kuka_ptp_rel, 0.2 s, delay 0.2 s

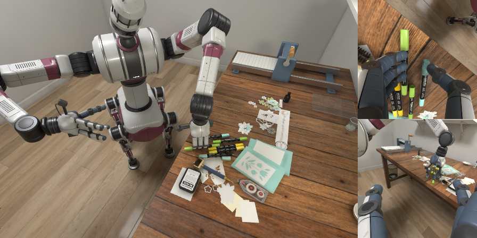R joints 164 73 42 115 7 -54 -22, 563 -173 204, -2 99 -13, 98 5 18, 126, tips 0 -76 145, 23 102 129, 0 74 147, -23 102 129. L joints 163 14 30 89 -37 -62 22, 668 176 36, -14 4 -99, -96 22 15, 35, tips 0 27 145, 23 -26 147, 0 -26 147, -23 -27 147. Torso joints 31. Camera 1162 -71 714, -67 22 -71, 34 94 -3

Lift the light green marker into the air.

R: PTP_REL {A1 0.07, A2 0.06, A3 -0.02, A4 0.15, A5 -0.07, A6 0.10, A7 0.07}
L: PTP_REL {A1 1.11, A2 0.55, A3 -0.11, A4 0.60, A5 -0.05, A6 0.44, A7 0.06}
L: GRIP(35.9)
L: SET_middle({middle_x 0.0, middle_y 2.4, middle_z -0.2})
